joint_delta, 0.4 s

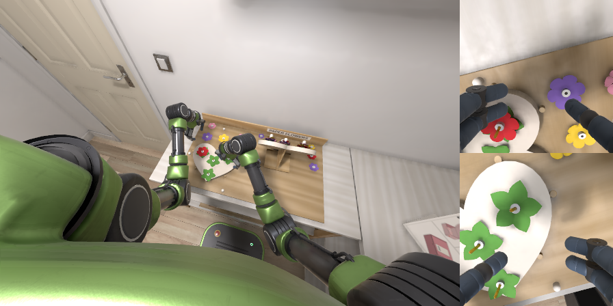R joints -39 13 103 22 -83 145, 454 128 98, 3 -2 -100, -22 -98 1, 62, tips 0 -40 139, 12 39 140, -12 39 140. L joints 20 16 98 24 -82 144, 586 358 88, -1 0 -100, 94 -33 -1, 61, tips 0 40 139, 12 -39 140, -12 -39 140. Torso joints 621. Base. Camera 99 21 811, 49 14 -86, 28 -96 0

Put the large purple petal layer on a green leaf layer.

R603373660523456480499t500500500i500500500m500500500 L455535380519578455500t500500500i500500500m500500500 B500500500
